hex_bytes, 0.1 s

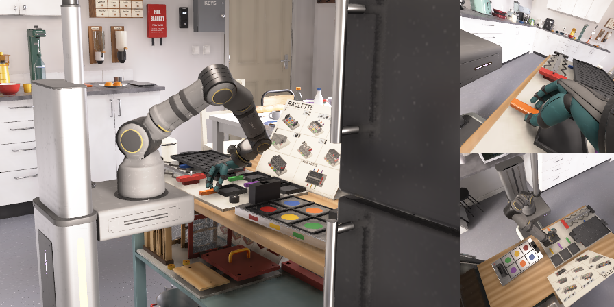R -52 510 1794, -39 88 -26, -56 0 83, 21, tips 13 23 105, 20 57 106, 5 57 105. Base. Camera 1409, 0 22 98, 100 0 0

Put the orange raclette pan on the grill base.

7FD7FB80D800800800D8C8018178008007E08018007E2801800800800
